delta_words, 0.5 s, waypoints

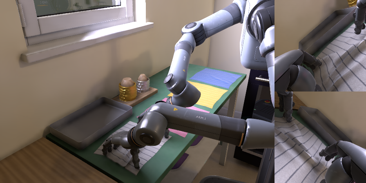R 49 544 765, -10 99 5, -90 -12 41, 96, tips 16 -11 122, 29 106 123, 6 107 125, -18 107 121. L -60 541 616, -11 99 9, 76 14 -64, 96, tips 17 10 123, 29 -102 125, 6 -107 125, -18 -107 121. Base. Camera 1344, -1 43 90, 100 3 0

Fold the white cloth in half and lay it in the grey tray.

R right 13 down 2 near 10 tipaway 0t502503501i500500500m500500500r500500500 L right 14 down 4 near 12 tipaway 0t500504499i500496499m500500500r500500500 B500500499
